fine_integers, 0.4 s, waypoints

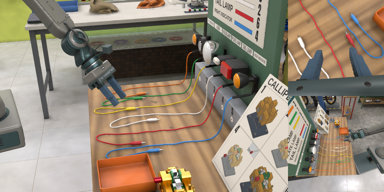R 468 -285 136, 43 -44 -79, -70 -71 1, 46. Camera 128 -1277 639, 36 83 -43, 91 -41 -3
46831,-28465,13563,25471,-10341,8736,4601

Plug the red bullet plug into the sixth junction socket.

48147,-36442,6677,26605,-4462,12681,4601
